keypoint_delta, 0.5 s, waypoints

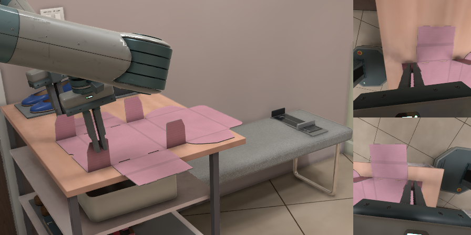R -226 513 1158, 11 99 10, -89 14 -43, 8. L -378 513 1401, 13 99 5, 77 -14 62, 8. Base. Camera 1331, -2 36 93, 100 5 0

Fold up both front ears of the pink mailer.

R484552544476502510468498506 L533552467498503473490497467 B500501500
